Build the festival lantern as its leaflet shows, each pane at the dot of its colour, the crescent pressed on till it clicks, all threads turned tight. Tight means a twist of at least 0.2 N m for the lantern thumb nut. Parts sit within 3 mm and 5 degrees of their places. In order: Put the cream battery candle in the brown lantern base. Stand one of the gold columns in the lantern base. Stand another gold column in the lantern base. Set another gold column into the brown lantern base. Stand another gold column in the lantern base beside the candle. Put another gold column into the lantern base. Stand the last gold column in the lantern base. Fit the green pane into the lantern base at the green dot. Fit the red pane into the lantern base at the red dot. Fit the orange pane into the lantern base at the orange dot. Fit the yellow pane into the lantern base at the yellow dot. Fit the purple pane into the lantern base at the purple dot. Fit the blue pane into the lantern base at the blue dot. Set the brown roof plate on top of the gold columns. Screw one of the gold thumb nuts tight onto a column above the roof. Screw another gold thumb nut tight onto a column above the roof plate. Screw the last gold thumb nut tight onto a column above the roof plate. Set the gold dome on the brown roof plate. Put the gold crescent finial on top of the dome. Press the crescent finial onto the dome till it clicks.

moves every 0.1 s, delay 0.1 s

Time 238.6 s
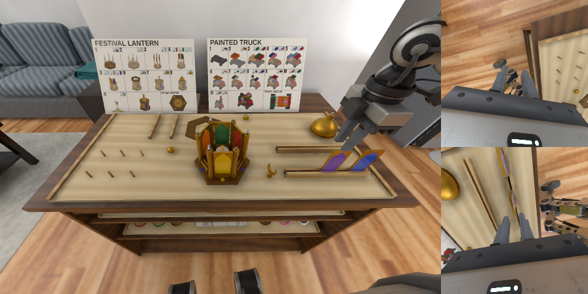C545 R578570318500600500502500400020e625522264 L386560272500600500544500590030e373530205 E491546

hold
hold
hold
hold
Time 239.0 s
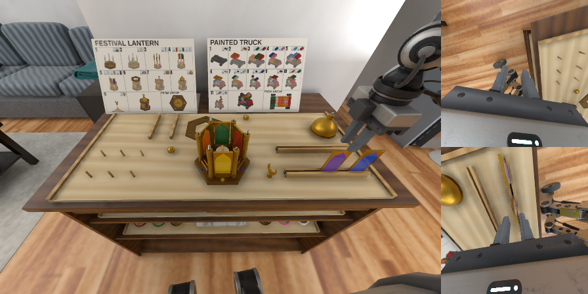C545 R581571318500600500502500400020e626523262 L386560272500600500544500590030e373530205 E491546

R499510500
R500521500
R500524500
R500521500
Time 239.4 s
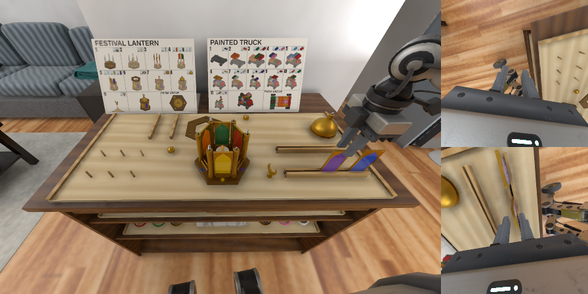C545 R581577318500600500502500400020e626524262 L386560272500600500544500590030e373530205 E491546

R500513500
hold
hold
R500499500500500500486
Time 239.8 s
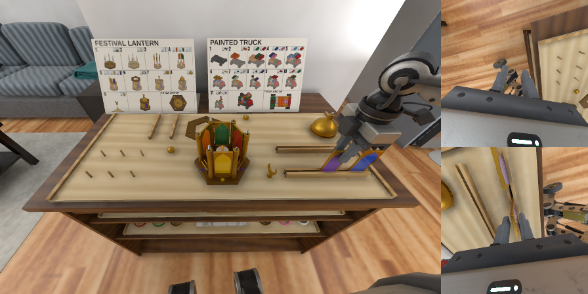C545 R581581318500600500502500400020e626525262 L386560272500600500544500590030e373530205 E491546

hold
hold
R500500500500500500497
hold
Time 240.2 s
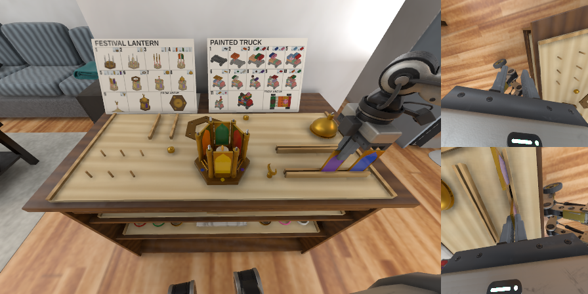C545 R581581318500600500502500400004e626525262 L386560272500600500544500590030e373530205 E491546

hold
R500500500500500500508
hold
hold
